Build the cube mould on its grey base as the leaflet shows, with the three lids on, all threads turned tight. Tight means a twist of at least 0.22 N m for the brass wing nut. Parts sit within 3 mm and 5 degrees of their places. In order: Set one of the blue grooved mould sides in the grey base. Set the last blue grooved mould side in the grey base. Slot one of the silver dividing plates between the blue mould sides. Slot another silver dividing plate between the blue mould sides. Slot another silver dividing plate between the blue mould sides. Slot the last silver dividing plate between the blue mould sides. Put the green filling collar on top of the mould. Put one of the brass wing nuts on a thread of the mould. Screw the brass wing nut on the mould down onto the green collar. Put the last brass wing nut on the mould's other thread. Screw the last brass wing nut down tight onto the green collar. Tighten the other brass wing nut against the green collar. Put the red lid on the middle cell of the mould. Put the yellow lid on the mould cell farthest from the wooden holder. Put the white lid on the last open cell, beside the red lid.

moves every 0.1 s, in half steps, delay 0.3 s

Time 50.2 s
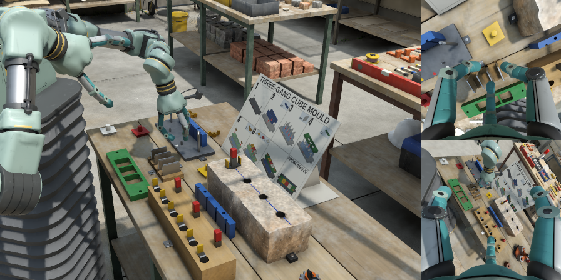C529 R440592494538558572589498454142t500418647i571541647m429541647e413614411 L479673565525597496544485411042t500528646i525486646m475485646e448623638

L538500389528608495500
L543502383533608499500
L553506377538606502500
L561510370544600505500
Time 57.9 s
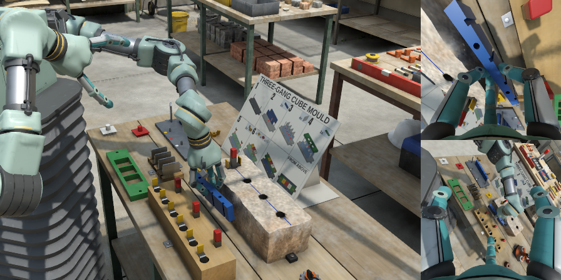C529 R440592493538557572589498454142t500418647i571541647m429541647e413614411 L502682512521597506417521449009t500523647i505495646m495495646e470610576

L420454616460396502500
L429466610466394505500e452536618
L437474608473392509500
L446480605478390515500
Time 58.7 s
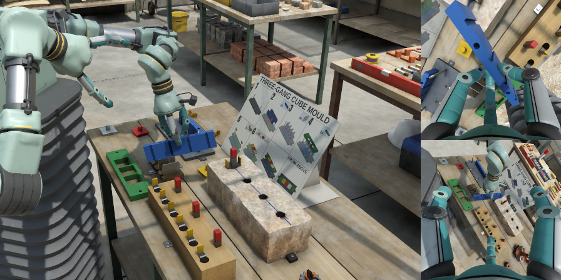C529 R440592494538558572589498454142t500418647i571541647m429541647e413614411 L477664548525596491510488401009t500523647i505495646m495495646e460615623

L471498614491390520500
L476502620493390518500
L481508627493390515500
L486516636494390517500
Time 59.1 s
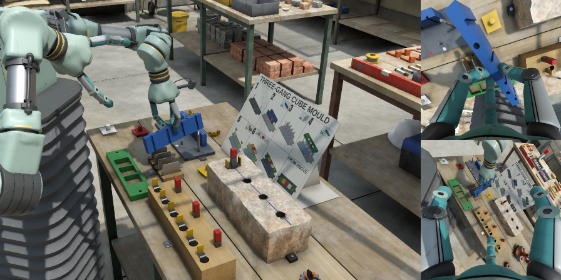C529 R440592494538558572589498454142t500418647i571541647m429541647e413614411 L471663566517599496568486428009t500523647i505495646m495495646e451617637

L492524644495394518500
L499536648497404520500
L504548643497418520500
L508562620497440517500
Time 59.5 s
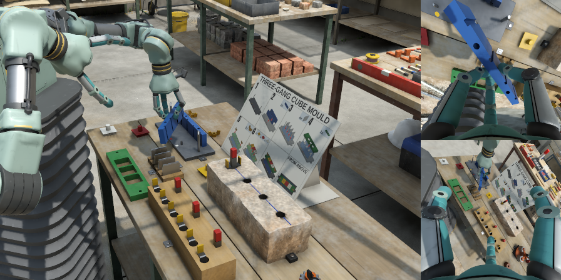C529 R440592494538558572589498454142t500418647i571541647m429541647e413614411 L467665587507600499599493485009t500523647i505495646m495495646e436617652

L508570592498462513500
L505568557498480507500
L501560527
L498538507e497526494
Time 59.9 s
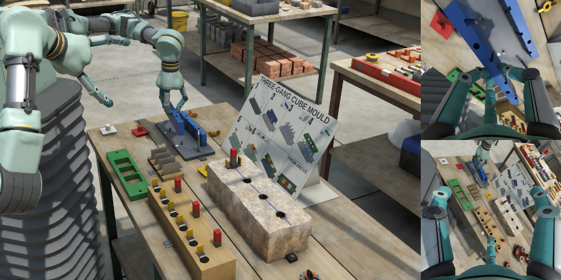C529 R440592494538558572589498454142t500418647i571541647m429541647e413614411 L468673611495600497594505535009t500523647i505495646m495495646e421611663

L497518500
hold
hold
hold
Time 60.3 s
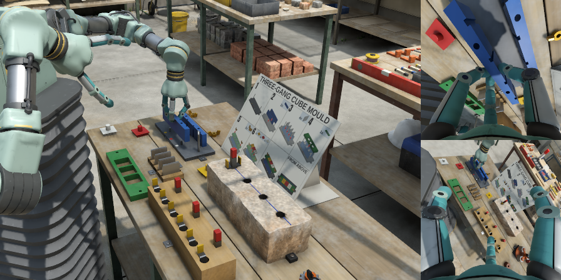C529 R440592494538558572589498454142t500418647i571541647m429541647e413614411 L469685619492600496590509543009t500523647i505495646m495495646e418613664

hold
hold
L496494496
L496492493
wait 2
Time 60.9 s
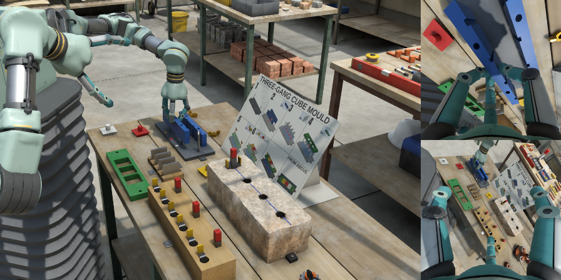C529 R440592494538558572589498454142t500418647i571541647m429541647e413614411 L469686619492600496590509543009t500523647i505495646m495495646e418614664

hold
hold
L496498499501500499500
L494502497501500496500
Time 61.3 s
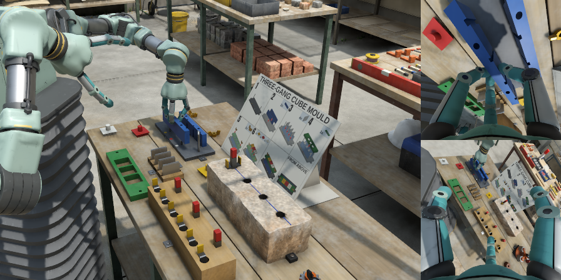C529 R440592494538558572589498454142t500418647i571541647m429541647e413614411 L468686618492600496590509543009t500523647i505495646m495495646e418614664

L494506497
L496508499501500496500
L497508500
L497510500
L496508499
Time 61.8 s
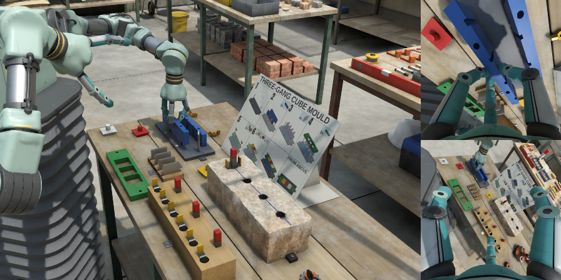C529 R440592494538558572589498454142t500418647i571541647m429541647e413614411 L468687618493600496590507543009t500523647i505495646m495495646e418614664

L497508497
L497508497
L497510497
L496510499
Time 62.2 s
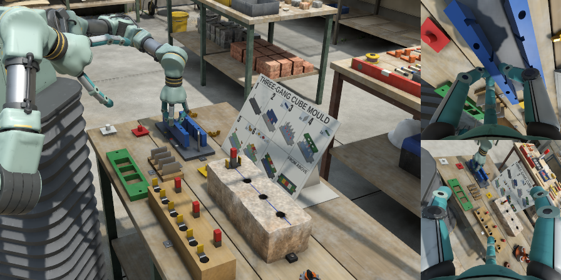C529 R440592494538558572589498454142t500418647i571541647m429541647e413614411 L468689618494600497590506543009t500523647i505495646m495495646e418616663

L496508499
L496504499
hold
hold
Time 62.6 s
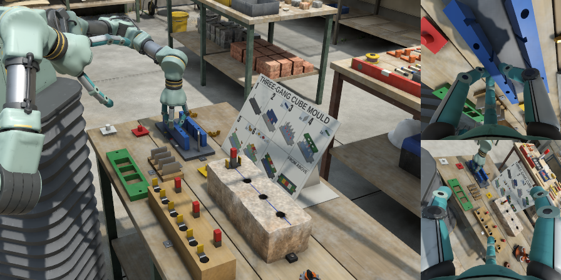C529 R440592494538558572589498454142t500418647i571541647m429541647e413614411 L468692618494600497590506543009t500523647i505495646m495495646e418617663

Lt500474486i473518475m526517476
L497496497t500487494i486509490m514509490
Lt500501500i500500501m501500500
L499494499t500501500i501499500m499499500
L499490499t500502500i502498500m498498500
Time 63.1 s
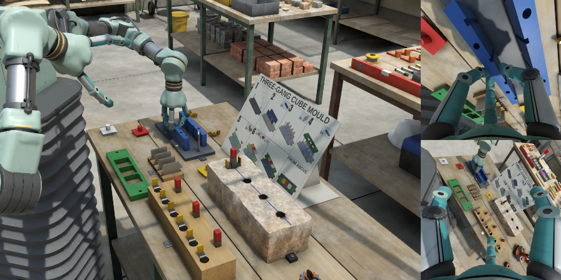C529 R440592494538558572589498454142t500418647i571541647m429541647e413614411 L468693618495600497590506543009t500523647i505495646m495495646e418617663

L497474500t500502499i503498499m497498499
L497456500t500507499i511494499m489494499
L497440500t500510499i517492500m484492500
L496438499t500506500m486493501
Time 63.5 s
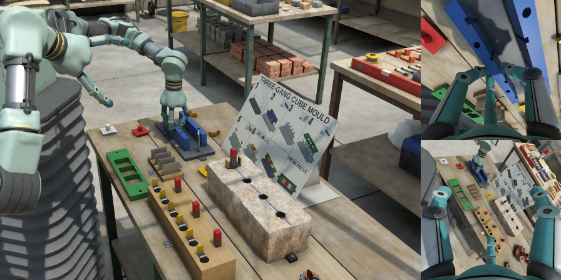C529 R440592494539558572589498454142t500418647i571541647m429541647e413614411 L468692618494600497590506543015t500527647i507494647m492494646e418617663

L497454500t500499500m491496501
Lt500495500
Lt500494500
hold
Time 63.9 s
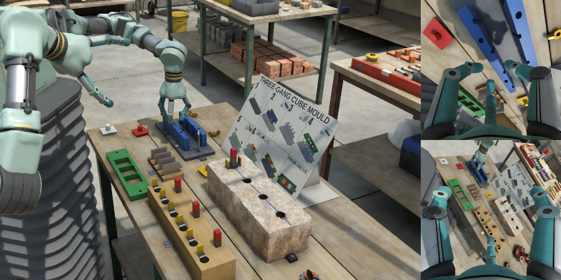C529 R440592494538558572589498454142t500418647i571541647m429541647e413614411 L468683618495600497590506543043t500535646i522487647m478486646e417613664

hold
hold
hold
B497503500
B488512500
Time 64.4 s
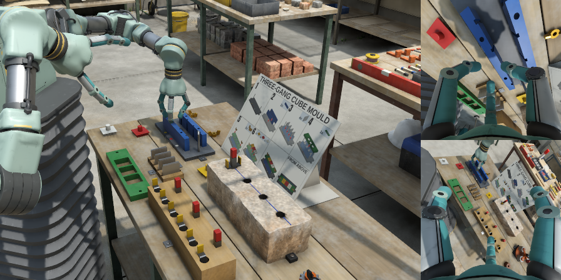C529 R440592494538558572589498454142t500418647i571541647m429541647e413614411 L468682618494600497590506543041t500529646i525486647m476486647e417612664

B477524501
L491496508500500500500 B471531501
L490498515 B472530501
B479521500
hold
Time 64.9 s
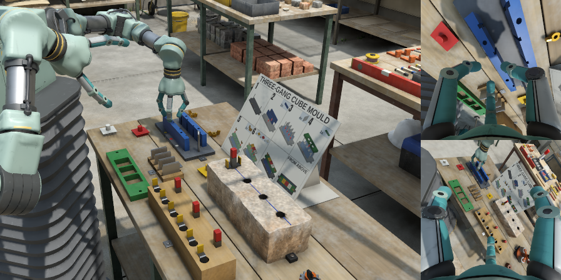C529 R438592496538557573589499454142t500418647i571541647m429541647e410614416 L466682621494600498590506543041t500529646i525486647m476486647e414612670

hold
hold
hold
hold
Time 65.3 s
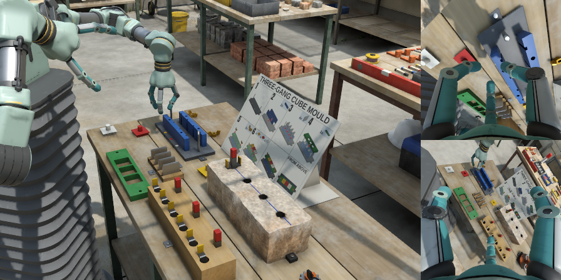C529 R429591514539558571589497454142t500418647i571541647m429541647e403614427 L457682637494600496590507543041t500529646i525486647m476486647e408612680

hold
hold
hold
hold
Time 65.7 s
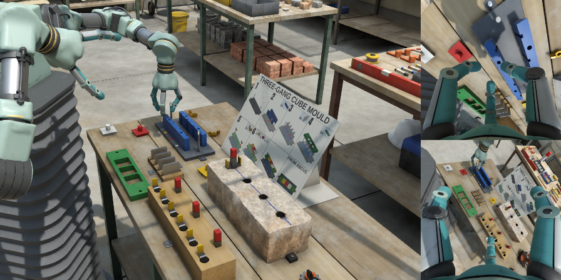C529 R432592507538557573589499454142t500418647i571541647m429541647e404614426 L460682632494600498590507543041t500529646i525486647m476486647e409612679

hold
hold
hold
L499496484500502497500t500498500i498502500m502502500
